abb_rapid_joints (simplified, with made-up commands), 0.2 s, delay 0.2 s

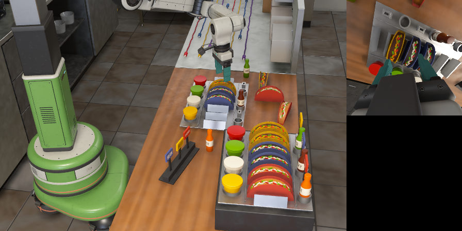R joints -32 71 88 107 -68 -98 -92, 727 -161 946, 6 2 -100, 33 -94 0, 68. Torso joints 459. Base. Camera 527 -1854 1917, -1 82 -57, 100 -2 -4
MoveAbsJ [-32.4,70.9,87.6,107.5,-68.4,-98.0,-92.5], v10, fine, tool0;
g_MoveTo 67.6;
Set_torso [459.1];
Set_base [0.0,0.0,0.0];

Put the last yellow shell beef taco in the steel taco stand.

MoveAbsJ [-33.3,70.8,80.3,86.1,-69.8,-97.8,-99.5], v500, fine, tool0;
Set_base [0.2,-0.1,0.0];
